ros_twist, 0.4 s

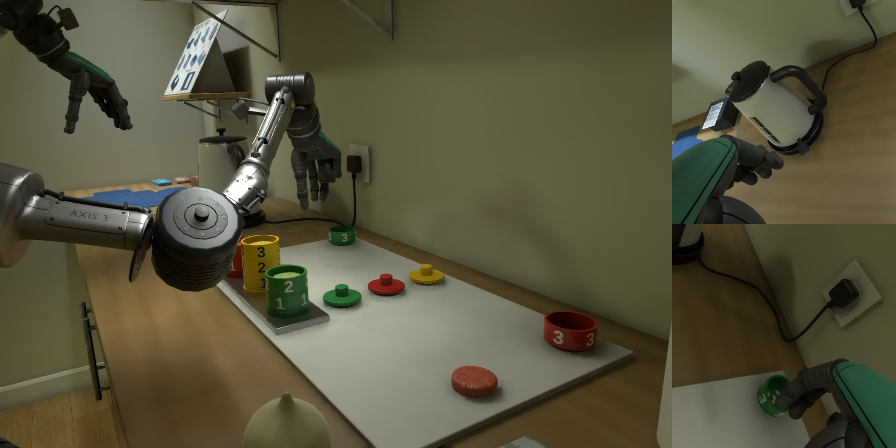R 626 -334 125, 0 -2 -100, 97 23 -1, 61, tips 15 9 125, 24 85 126, 7 84 125, -10 40 66, -21 39 59. L 453 21 272, 0 0 -100, -100 0 0, 96, tips 15 12 123, 21 -106 124, 4 -106 125, -13 -107 122, -28 -104 102. Base. Camera -148 -856 305, 83 51 -24, 51 -86 -4

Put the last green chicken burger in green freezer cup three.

right_twist: {linear: {x: -0.155, y: -0.005, z: -0.040}, angular: {x: 0.01, y: 0.00, z: 0.70}}
right_gripper: {position: 0.061}
right_thumb: {thumb_x: 0.000, thumb_y: 0.000, thumb_z: 0.000}
right_index: {index_x: 0.000, index_y: 0.000, index_z: 0.000}
right_middle: {middle_x: 0.000, middle_y: 0.000, middle_z: 0.000}
right_ring: {ring_x: 0.000, ring_y: 0.000, ring_z: 0.000}
right_little: {little_x: 0.000, little_y: 0.000, little_z: 0.000}
left_twist: {linear: {x: 0.000, y: 0.000, z: 0.000}, angular: {x: 0.00, y: 0.00, z: 0.00}}
left_gripper: {position: 0.096}
left_thumb: {thumb_x: 0.000, thumb_y: 0.000, thumb_z: 0.000}
left_index: {index_x: 0.000, index_y: 0.000, index_z: 0.000}
left_middle: {middle_x: 0.000, middle_y: 0.000, middle_z: 0.000}
left_ring: {ring_x: 0.000, ring_y: 0.000, ring_z: 0.000}
left_little: {little_x: 0.000, little_y: 0.000, little_z: 0.000}
cmd_vel: {linear: {x: 0.000, y: 0.000}, angular: {z: 0.000}}
